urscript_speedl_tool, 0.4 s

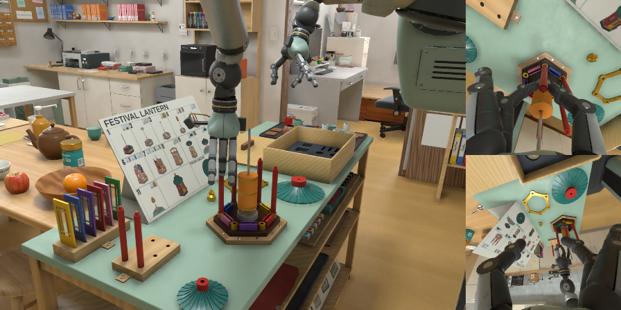R 171 183 1250, -32 87 -38, 75 -1 -66, 59, tips 0 -39 145, 23 102 130, 0 37 146, -23 102 129. L -21 349 885, -3 100 -4, 0 4 100, 14, tips 0 17 144, 23 -87 141, 0 -15 146, -23 -78 145. Base. Camera 1310, 0 33 94, 100 -1 0

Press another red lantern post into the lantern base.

speedl(in_tool([0.000, 0.000, 0.000, 0.00, 0.00, 0.00]), a=5) # right
rq_move(136) # right
set_thumb([0.000, 0.000, 0.000]) # right
set_index([0.000, 0.000, 0.000]) # right
set_middle([0.000, 0.000, 0.000]) # right
set_ring([0.000, 0.000, 0.000]) # right
speedl(in_tool([0.002, 0.000, -0.009, 0.00, 0.00, 0.00]), a=5) # left
rq_move(215) # left
set_thumb([0.000, 0.000, 0.000]) # left
set_index([0.000, -0.021, -0.016]) # left
set_middle([0.000, -0.005, 0.000]) # left
set_ring([0.000, -0.037, -0.021]) # left
set_base([0.000, 0.000, 0.000])
